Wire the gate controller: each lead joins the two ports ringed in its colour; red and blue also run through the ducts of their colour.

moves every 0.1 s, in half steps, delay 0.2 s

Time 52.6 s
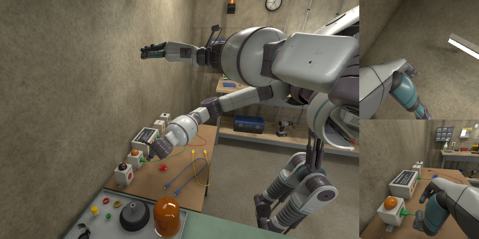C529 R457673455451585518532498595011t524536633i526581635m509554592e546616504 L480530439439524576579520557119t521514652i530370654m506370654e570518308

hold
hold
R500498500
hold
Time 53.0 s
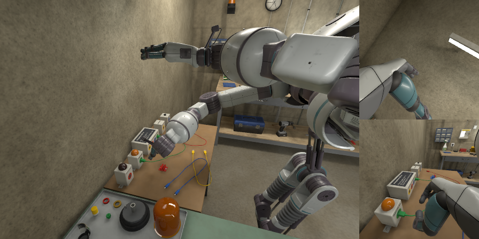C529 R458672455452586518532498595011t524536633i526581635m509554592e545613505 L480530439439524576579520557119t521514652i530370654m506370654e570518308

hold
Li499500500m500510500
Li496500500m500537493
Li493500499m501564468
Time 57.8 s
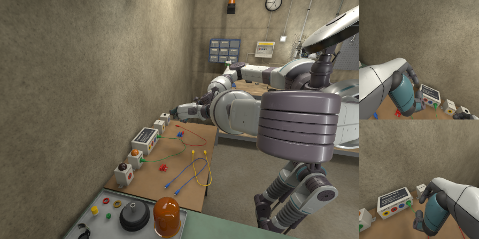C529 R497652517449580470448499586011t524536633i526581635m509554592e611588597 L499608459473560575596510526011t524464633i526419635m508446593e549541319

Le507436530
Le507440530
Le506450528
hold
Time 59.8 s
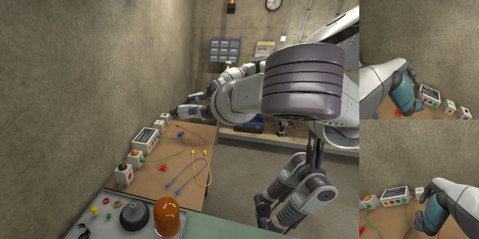C529 R516646545465578447416500554011t524536633i526581635m509554592e660577607 L499608458473560575596510526011t524464633i526419635m508446593e551527326

R501500506498490501500
R499502503
hold
hold
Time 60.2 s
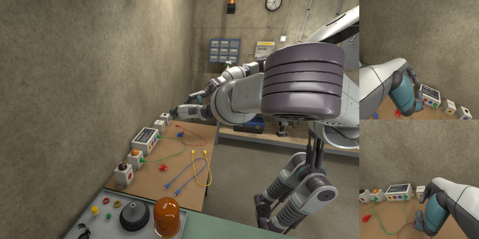C529 R518646550471576442411500545011t524536633i526581635m509554592e663577607 L499608459473560575596510526011t524464633i526419635m508446593e551527326

hold
L499500498
L497500493498500501500
L494498487496498502500
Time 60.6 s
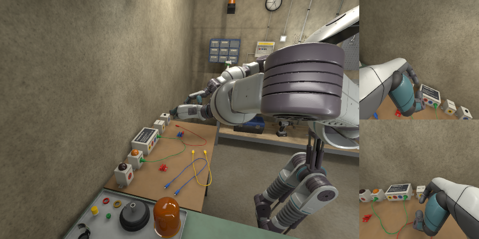C529 R518647550471576442411500545011t524536633i526581635m509554592e663577607 L499608458473560575596510526011t524464633i526419635m508446593e551527326

L491496480496498502500
L488496473495496502500
L484494464495494502500
L481492458493494503500e521482484
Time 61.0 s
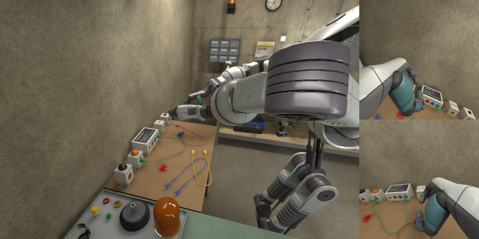C529 R518647550471576442411500545011t524536633i526581635m509554592e663577607 L497608455471562573595512527011t524464633i526419635m508446593e553525324

L479492453490494502500
L477490445488492503500
L476490438488492503500
L476488432488490503500
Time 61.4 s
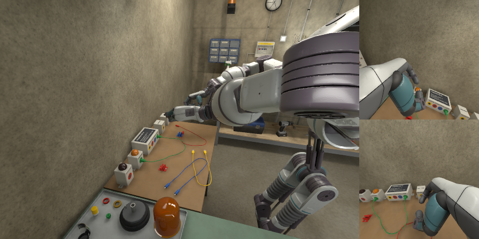C529 R518647550471576442411500545011t524536633i526581635m509554592e663577607 L493606445467566568594516531011t524464633i526419635m508446593e558522319

L475486426487490501500
L476484419486490502500
L478484413486488502500e547476463
Re498498501 L479484411486488502500e550478464
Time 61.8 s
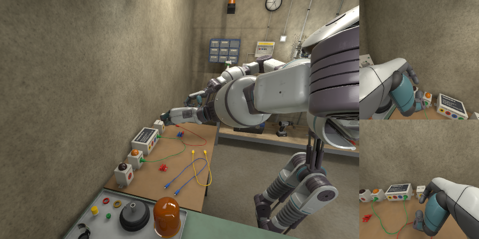C529 R518647550471576442411500545011t524536633i526581635m509554592e663577607 L488604429461570560591520535011t524464633i526419635m508446593e566519312

L481482405487488501500e555480462
L484488402487488499500e555490457
L488482400487486499500
L493482398488486497500
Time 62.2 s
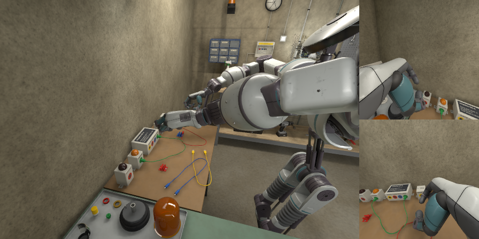C529 R518647550471576442411500545011t524536633i526581635m509554592e663577607 L484601410456575550588524540011t524464633i526419635m508446593e577516303

L498486398488486497500
L502488398489488496500
L506492401491488495500
L509494404492490493500
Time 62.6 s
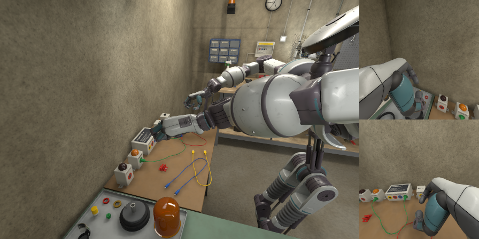C529 R518647550471576442411500545011t524536633i526581635m509554592e663577607 L483598388454579540585526546011t524464633i526419635m508446593e590516293

L511500407492490493500
L516502414494492492500
L520506418496492491500
L522510427499494492500e557536461
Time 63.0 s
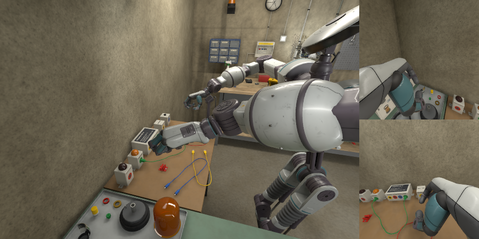C529 R518647550471576442411500545011t524536633i526581635m509554592e663577607 L486598369456583533583524551011t524464633i526419635m508446593e603520284

L523514435499496492500e554544460
L525520443500498489500e551548462
L524520452502500490500e550548464
L525524462504502489500e541550470
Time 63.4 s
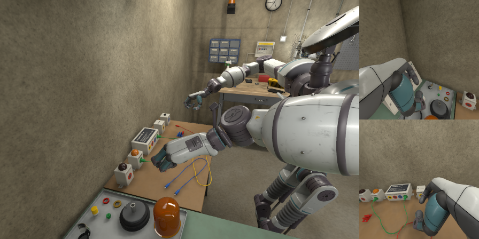C529 R518647550471576442411500545011t524536633i526581635m509554592e663577607 L491601355460586532583519553011t524464633i526419635m508446593e615529276

L525526473504506489500e538554472
L525530482504508489500e532558474
L523530492505508491500e525558478
L522530499507510492500e523564479
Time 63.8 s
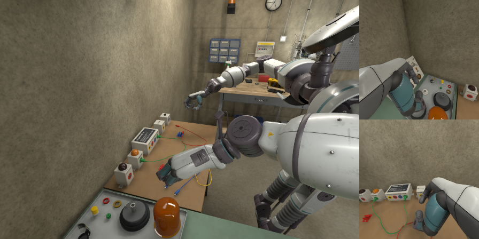C529 R518646550471576442411500545011t524536633i526581635m509554592e663577607 L496606349467587536586511550011t524464633i526419635m508446593e623540269

L519528509507512492500e518564481
L518528516507514492500e510566484
L515528524507516492500e505562487
L513522529509516496500e501560493
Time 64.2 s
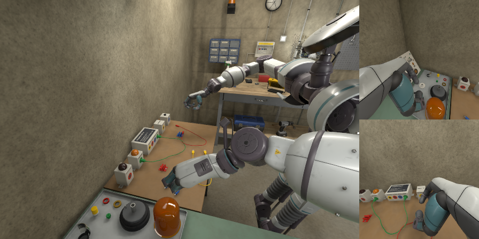C529 R518647549471576442411500545011t524536633i526581635m509554592e663577607 L501613351475587543590504543011t524464633i526419635m508446593e627553266

L514526535509516496500e494560496
L512522541507518497500e490556498
L508512542505520498500e488550499
L510514546507520497500e482552499
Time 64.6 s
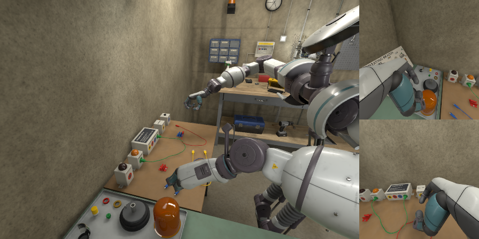C529 R518646550471576442411500545011t524536633i526581635m509554592e663577607 L504617359484585550595499531011t524464633i526419635m508446593e626565264

L508514547508518499500
L508510547507518501500
L508508547507518501500e482540504
L508506547506518499500e478536505
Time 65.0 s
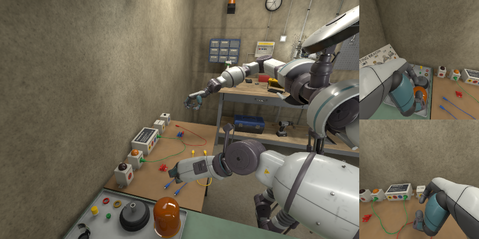C529 R518647550471576442411500545011t524536633i526581635m509554592e663577607 L505620368491583555598498519011t524464633i526419635m508446593e623575265

L506504548504518500500e473530508
L505496546503518503500
L509508544504516500500
L506502537505514502500
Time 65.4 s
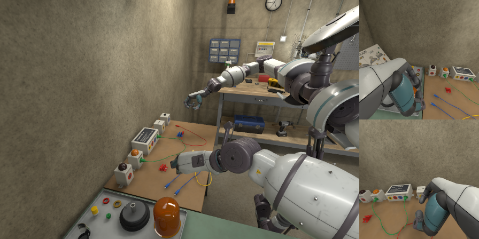C529 R518646550471576442411500545011t524536633i526581635m509554592e663577607 L507620377498581559600498507011t524464633i526419635m508446593e618582266

L505498535503514503500e481518506
L505498531503512501500e481514506
L503496527503510501500e483512506
L504498523503508501500e485512507
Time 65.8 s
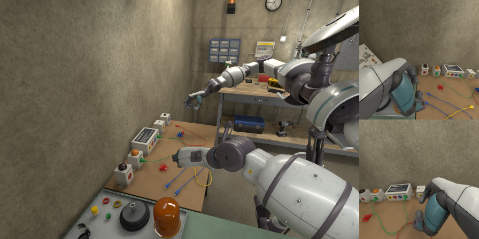C529 R518647550471576442411500545011t524536633i526581635m509554592e663577607 L509620385503580560600499497011t524464633i526419635m508446593e614586267

L505500520503508501500e489510505
L504498514e493506503
L502500510500504500500e496504500
L501502506500502500500
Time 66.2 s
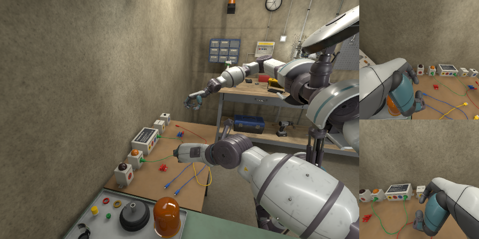C529 R518646550471576442411500545011t524536633i526581635m509554592e663577607 L510620389505579561600500492011t524464633i526419635m508446593e611588268

L499498503
hold
hold
hold
